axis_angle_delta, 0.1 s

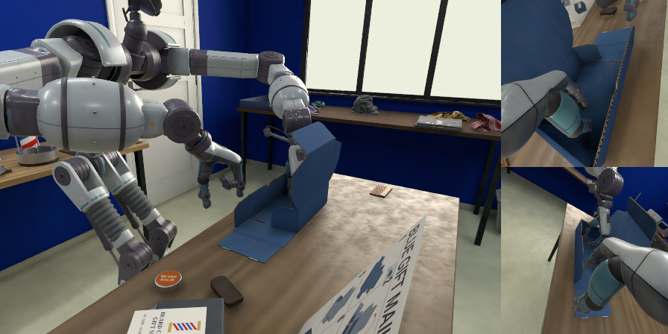R 561 -300 108, 3 1 -100, 59 80 2, 54, tips 21 8 153, 22 111 155, 8 54 93. L 718 -67 27, -8 13 -99, -49 86 15, 29, tips 22 -33 153, 30 -83 155, 6 -83 155. Base. Camera 853 -1024 461, -27 90 -33, 96 29 1

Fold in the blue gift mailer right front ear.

right position: -2.6 -1.0 -2.7; rotation: 0.42 0.90 0.09 0.7; gripper: 5.0; thumb: 0.0 0.5 0.0; index: 0.0 -0.5 0.0; middle: 0.0 0.0 -0.1
left position: -0.1 0.0 -1.1; rotation: 0.97 0.23 -0.03 1.2; gripper: 3.8; thumb: 0.0 0.0 0.0; index: 0.0 -1.8 0.2; middle: 0.1 -0.1 0.1
base: 0.0 0.0 0.0
